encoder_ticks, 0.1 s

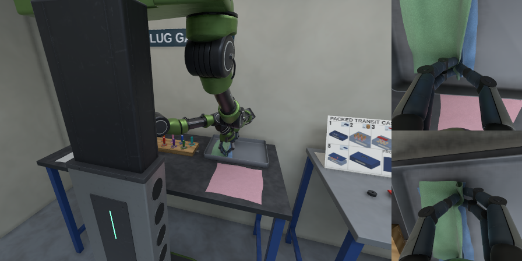R joints 13 40 42 49 -87 66, 719 -254 25, 21 15 -97, 4 -99 -14, 0, tips 0 -3 144, 12 18 146, -12 10 146. L joints -45 31 60 25 -59 124, 525 -251 26, 17 1 -99, 0 -100 -1, 0, tips 0 6 145, 12 -6 147, -12 -8 146. Torso joints 696. Base. Camera -486 -344 577, 89 26 -38, 28 -96 1
2193,2505,2530,2611,1062,2802,0,0,-3,144,12,18,146,-12,10,146,1538,2402,2736,2333,1382,3464,0,0,6,145,12,-6,147,-12,-8,146,696,0,0,2048

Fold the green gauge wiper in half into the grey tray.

2195,2504,2533,2611,1059,2802,12,0,-17,145,12,22,147,-12,18,146,1536,2406,2730,2333,1385,3464,8,0,17,145,12,-16,147,-12,-18,146,696,0,0,2048
